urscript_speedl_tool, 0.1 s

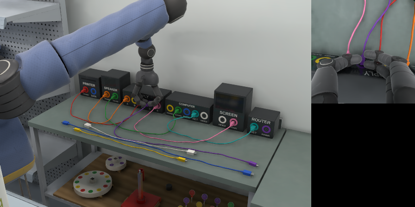R -52 782 1654, -2 100 -2, -91 -1 41, 4, tips 0 -15 159, 15 11 160, -15 12 161. Base. Camera 824, -1 42 91, 100 2 0

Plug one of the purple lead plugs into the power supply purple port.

speedl(in_tool([0.004, 0.003, -0.019, 0.00, 0.00, 0.00]), a=5)
rq_move(216)
set_thumb([0.000, -0.021, -0.003])
set_index([0.000, 0.016, -0.005])
set_middle([0.000, 0.015, -0.004])
set_base([0.000, 0.000, 0.00])
